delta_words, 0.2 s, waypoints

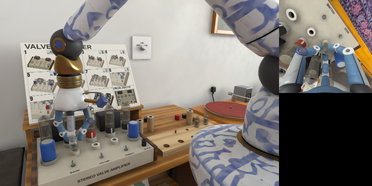R -180 246 446, -2 100 1, -71 -1 -71, 17, tips 0 -16 146, 14 8 145, -15 8 146. Base. Camera 1151, 0 25 97, 100 -1 0

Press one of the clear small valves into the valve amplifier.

R right 1 down 2 tipaway 0 open 2t500499500i500500500m500500500 B500500500
